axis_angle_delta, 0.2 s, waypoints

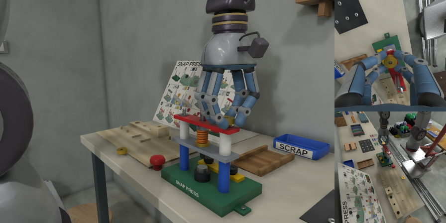R 665 -34 992, 0 0 -100, -96 29 0, 14, tips 18 -15 147, 18 15 147, -18 16 147, -18 -16 147. Camera 325 -316 1104, 57 79 -22, 81 -59 -2

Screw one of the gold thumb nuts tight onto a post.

position: 0.0 0.0 0.0; gripper: 0.5; thumb: 0.0 0.5 0.0; index: 0.0 -0.5 0.0; middle: 0.0 -0.5 0.0; ring: 0.0 0.5 0.0
